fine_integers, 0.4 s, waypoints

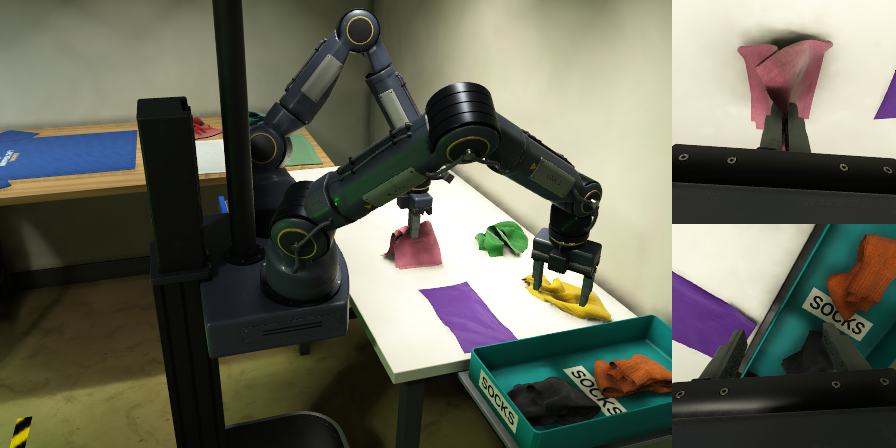R 541 -305 952, 14 10 -98, 57 -82 0, 79. L 422 132 880, 0 0 -100, -3 -100 0, 3. Base. Camera -147 -1109 1568, 25 86 -44, 96 -28 1
54067,-30543,95180,-29388,-9282,-2593,7928,42188,13154,88001,-31410,496,-62,300,0,0,0

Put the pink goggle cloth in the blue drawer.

54084,-30555,95167,-29400,-9288,-2591,7928,41570,13815,93723,-31417,522,-36,524,-2,-16,-3
